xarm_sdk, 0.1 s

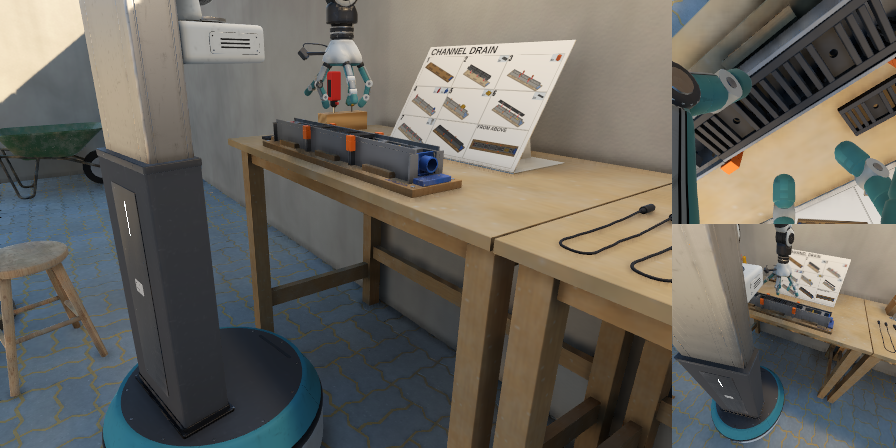R 363 -154 1009, 1 0 -100, 98 -21 1, 79, tips 0 -47 147, 118 -38 124, 28 38 146, -28 39 147, -110 -36 130. Base. Camera -463 -1005 1100, 64 69 -34, 73 -69 -1
arm.set_servo_cartesian([362.7, -154.5, 1009.1, 179.6, -0.3, 77.9])
arm.set_gripper_position(423)
arm.move_thumb(0.0, -47.3, 147.0)
arm.move_index(118.2, -38.4, 123.5)
arm.move_middle(28.0, 37.9, 146.3)
arm.move_ring(-27.9, 38.5, 146.6)
arm.move_little(-109.8, -35.7, 130.5)
base.move(0.0, 0.0, 0.0)

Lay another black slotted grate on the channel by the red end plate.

arm.set_servo_cartesian([361.7, -154.1, 1013.4, 180.1, -0.1, 77.9])
arm.set_gripper_position(422)
arm.move_thumb(0.0, -47.3, 147.1)
arm.move_index(117.8, -38.7, 124.1)
arm.move_middle(27.9, 37.6, 146.3)
arm.move_ring(-28.0, 39.1, 146.0)
arm.move_little(-112.3, -36.9, 129.2)
base.move(0.2, 0.1, 0.0)
